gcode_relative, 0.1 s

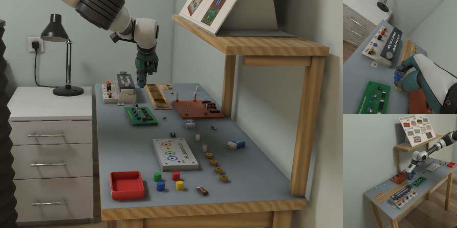R 387 -491 95, 0 0 -100, 98 21 0, 8, tips 15 35 124, 24 58 126, 6 59 125, -10 42 56, -22 42 51. Base. Camera -1091 -853 474, 94 16 -31, 18 -98 4

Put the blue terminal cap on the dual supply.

G91 G1 X2.8 Y3.9 Z0.8 A0.1 B0.0 C0.5 S0.0
